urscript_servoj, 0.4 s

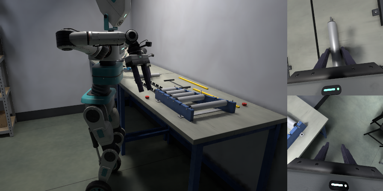R joints 51 112 -41 125 -95 80 55, 346 -526 217, 31 -29 -91, -57 -82 7, 52. L joints 72 108 -97 120 -121 61 51, 303 578 22, 21 31 -93, 47 -86 -18, 52. Torso joints 387. Base. Camera 415 -1541 523, -7 95 -32, 100 8 1
servoj([0.8840, 1.9577, -0.7187, 2.1891, -1.6498, 1.3979, 0.9611]) # right
rq_move(151) # right
servoj([1.2629, 1.8809, -1.6895, 2.0902, -2.1079, 1.0621, 0.8847]) # left
rq_move(151) # left
set_torso([0.387])
set_base([0.000, 0.000, 0.0000])

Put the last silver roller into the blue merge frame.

servoj([1.2630, 1.8798, -1.6883, 2.0891, -2.1068, 1.0632, 0.8837]) # left
rq_move(201) # left
set_base([0.000, 0.000, 0.0002])
